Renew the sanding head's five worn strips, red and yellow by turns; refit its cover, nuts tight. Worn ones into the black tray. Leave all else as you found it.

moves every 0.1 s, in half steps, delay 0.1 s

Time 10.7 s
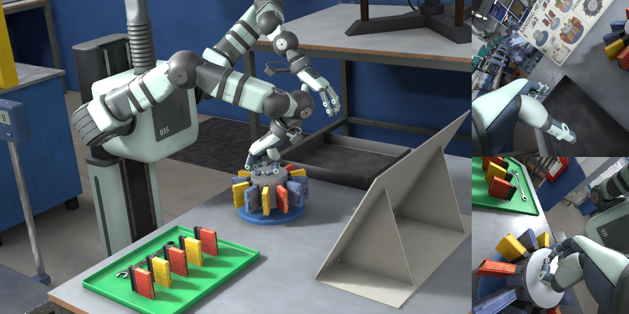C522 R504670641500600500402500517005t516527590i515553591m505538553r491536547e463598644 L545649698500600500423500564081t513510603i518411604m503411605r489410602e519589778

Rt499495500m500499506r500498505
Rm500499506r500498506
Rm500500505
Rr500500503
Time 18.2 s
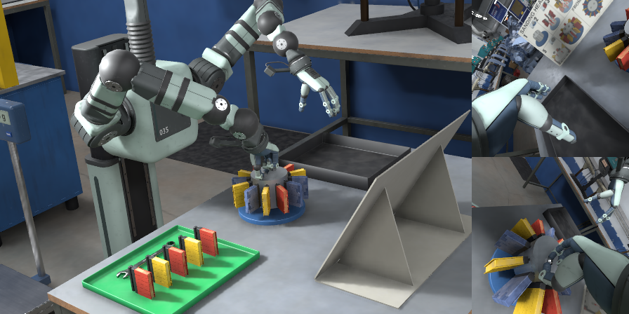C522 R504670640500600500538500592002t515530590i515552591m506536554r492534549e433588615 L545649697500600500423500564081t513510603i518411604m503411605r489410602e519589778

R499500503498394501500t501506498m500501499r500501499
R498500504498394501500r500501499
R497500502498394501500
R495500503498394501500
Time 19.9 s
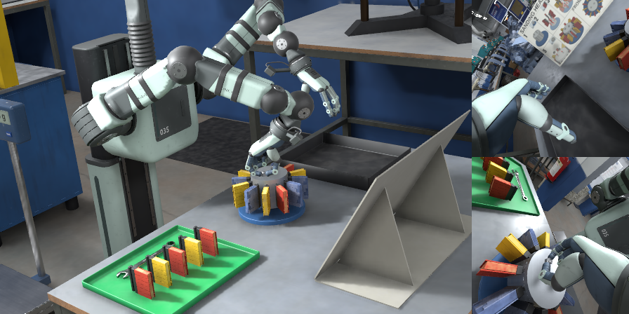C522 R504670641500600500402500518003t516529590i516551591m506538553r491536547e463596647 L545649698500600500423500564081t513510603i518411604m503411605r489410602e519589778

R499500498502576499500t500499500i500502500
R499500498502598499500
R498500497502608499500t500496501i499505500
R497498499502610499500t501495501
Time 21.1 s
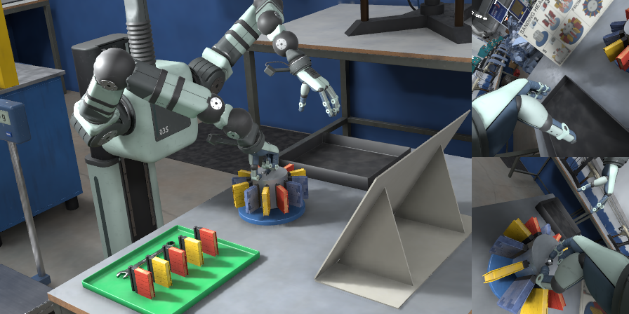C522 R504671640500600500570500572011t515523590i515555590m506538553r491536547e427586614 L544649698500600500423500564081t513510603i518411604m503411605r489410602e519589778

R498500501500608500500
R497500502499608498500t500501501
R497500502499606498500e546462582
R498500501502606499500
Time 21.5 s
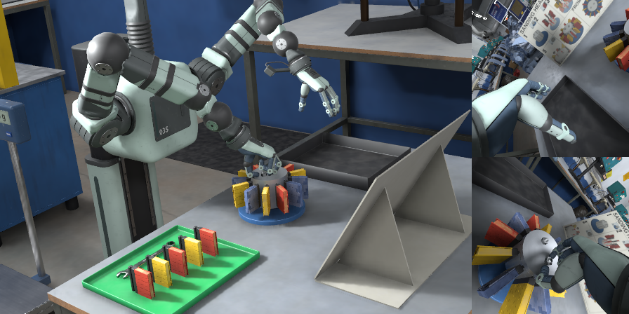C522 R504670640500600500600500499010t516524590i515555590m506538553r491536547e426578622 L544649698500600501423500564081t513510603i518411604m503411605r489410602e519589778

R499500503502606499500
R500500504500608500500
R500500504500610500500
R499500503500608500500t501500501
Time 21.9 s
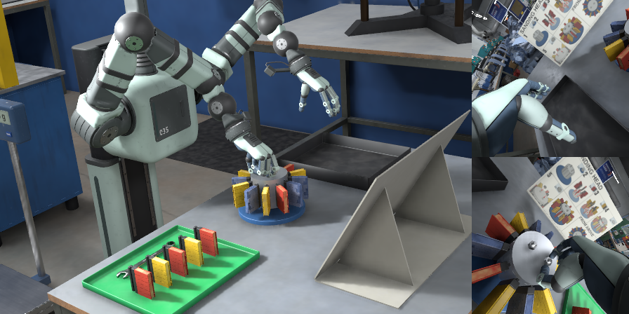C522 R504670640500600500570500429010t515524590i515555590m506538553r491536547e440573644 L545649698500600500423500564081t513510603i518411604m503411605r489410602e519589778

R498500504500584500500
R498502504500554500500
R497502502500526500500
hold
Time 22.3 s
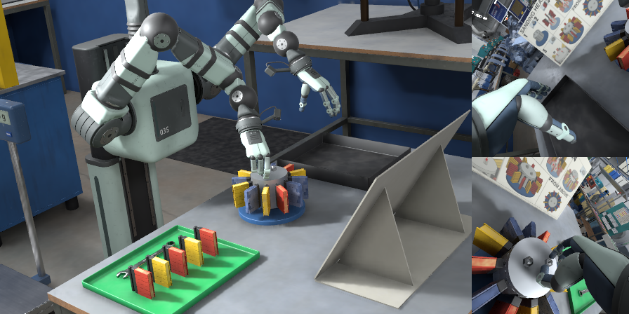C522 R504670640501600500516500401009t516525591i515555590m506538553r491536547e450578657 L545649698500600500423500564081t513510603i518411604m503411605r489410602e519589778

Rt500499500
R497502499500500500500
hold
R497500499t499500500i500500501m500499509r500498508
R499500498501492502500t498504500i500497501
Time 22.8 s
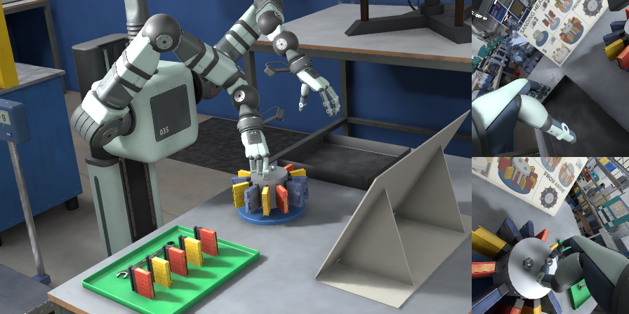C522 R504670640501600500512499401009t516525590i515555590m506538553r491536547e451578658 L545649698500600500423500564081t513510603i518411604m503411605r489410602e519589778

R499500498500484500500i500496501
R498500501500482500500i500496501
R497500502500482500500t500499500i500499500
R498502501500482500500t501501499i501497499m500500499r500500499
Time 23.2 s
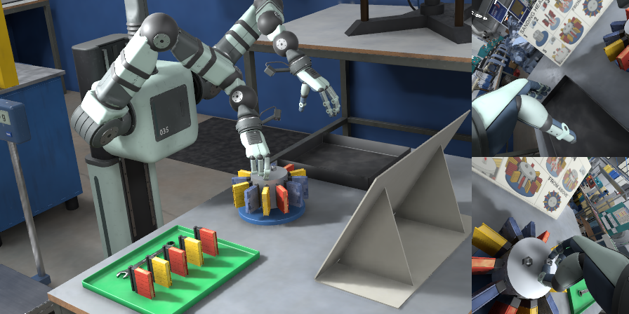C522 R504670640500600500520500402005t514527590i515553592m506537562r492533555e449577656 L545649698500600500423500564081t513510603i518411604m503411605r489410602e519589778

R499502503500482500500t501504497i501495497m500500497r500500497
R498500501500468500500i501495498
R497500499500448500500t500503499i500497499m500500497r500500498
R496498498500424500500t500500501i500499501m500500497r500500498e458484434
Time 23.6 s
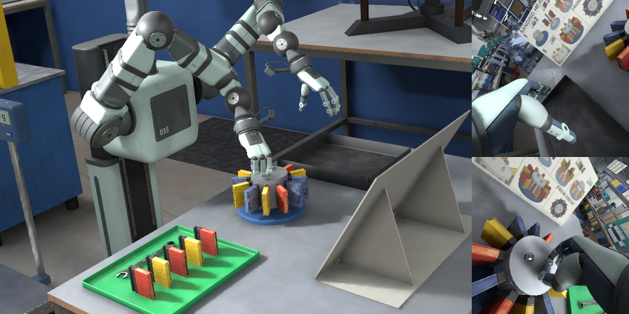C522 R504670640500600500537500407003t515528589i515551590m506537559r492534553e447575654 L545649698500600500423500564081t513510603i518411604m503411605r489410602e519589778

R496498498500404500500i500499500r500500498
R498500497500398500500t500501500m500500498r500501498
R499500498500398500500t500503499i501497499
R497500499500396500500i501496499r500501499
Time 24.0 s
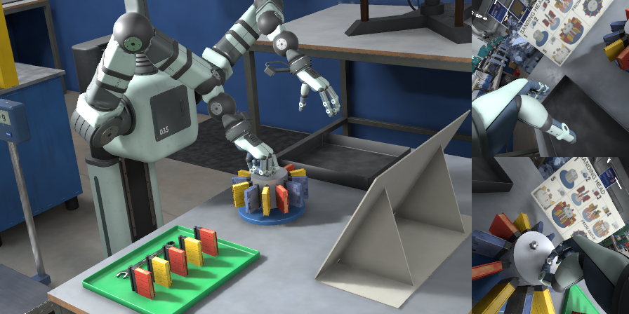C522 R504670640500600500586500448003t515528590i515551591m506537556r492534550e435573637 L545649698500600500423500564081t513510603i518411604m503411605r489410602e519589778

R499500498499394498500t500504499m500501499r500501499
R500500500499392498500t500504498i501495498m500501498r500501498
R498500501497392499500t500505498
R500500500497392499500m500500498r500501498
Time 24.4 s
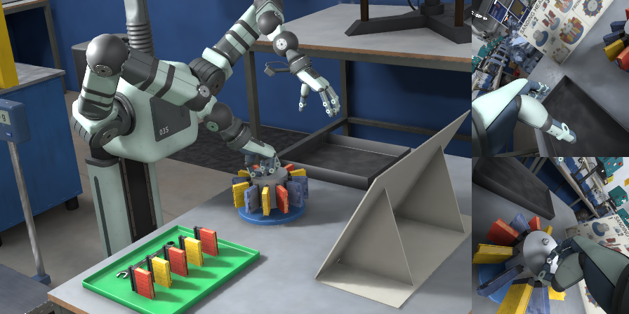C522 R504670640500600500597500523003t515529590i516550591m506538555r491535549e424581617 L545649698500600500423500564081t513510603i518411604m503411605r489410602e519589778

R500498500498394501500t500505498i500494498
R498498501500394500500
R498500501500392500500
R498500501498392501500
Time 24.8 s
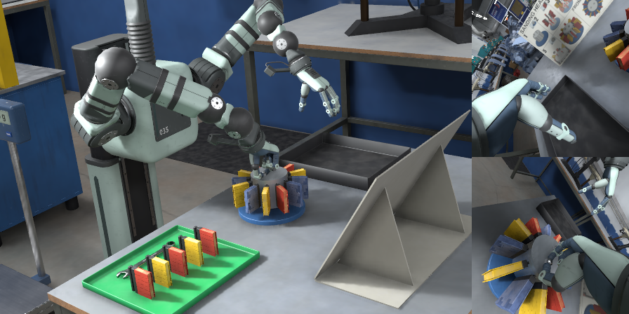C522 R505670640500600500552500586002t515529590i515550591m506538553r491536547e431587615 L545649698500600500423500564081t513510603i518411604m503411605r489410602e519589778

R498500501497394499500
R497500502498394501500
R497500502498394501500
R497500502498394501500
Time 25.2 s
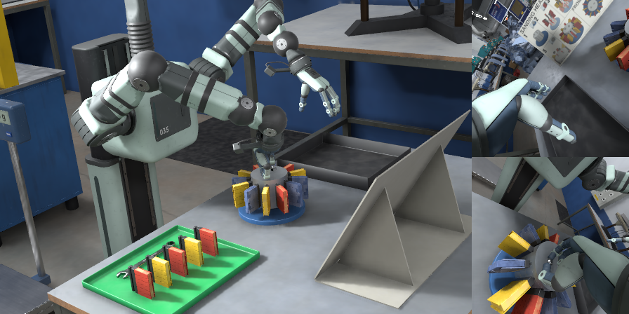C522 R505670641501600500474500597002t515529590i515550591m506538553r491536547e447592623 L545649698500600500423500564081t513510603i518411604m503411605r489410602e519589778

R497500502498394501500
R496500500498404501500
R496500500498418501500e532506565
R496500500500438500500
